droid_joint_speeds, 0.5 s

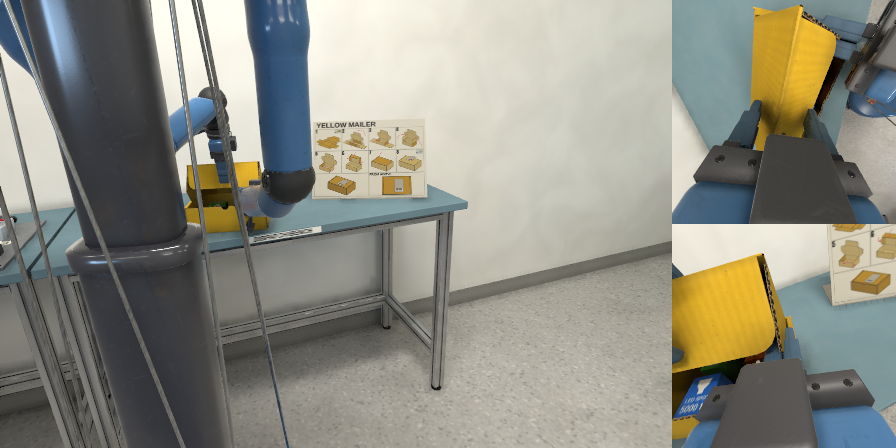R joints -24 -6 81 -102 -27 110, 567 -106 954, 99 -4 -15, -5 -100 -4, 6. L joints -28 22 90 -8 -98 -63, 562 -7 1019, 27 1 -96, -96 -2 -27, 62. Torso joints 811. Base. Camera -713 -252 1302, 94 -6 -34, -8 -100 -4

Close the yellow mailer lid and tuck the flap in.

[0.00, 0.00, 0.00, 0.00, 0.00, 0.00, 1.00, 0.03, 0.07, -0.10, 0.05, -0.05, -0.02, 0.34, 0.000, 0.000, 0.000, 0.000]
